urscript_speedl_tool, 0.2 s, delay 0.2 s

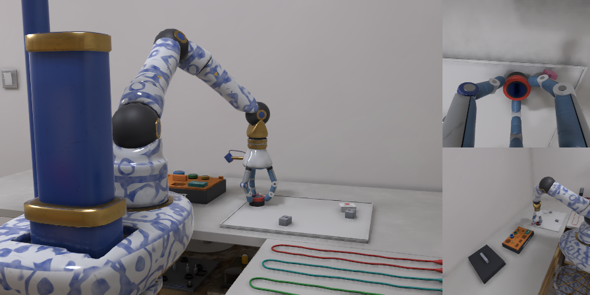R 107 365 1404, 0 100 -1, 72 1 69, 45, tips 0 -30 147, 27 16 147, -26 15 147. Base. Camera 401, 0 15 99, 100 1 0

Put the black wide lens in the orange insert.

speedl(in_tool([0.007, 0.000, -0.039, 0.00, 0.00, 0.00]), a=5)
rq_move(203)
set_thumb([0.000, 0.000, 0.000])
set_index([0.000, 0.000, 0.000])
set_middle([0.000, 0.000, 0.000])
set_base([0.000, 0.000, 0.00])
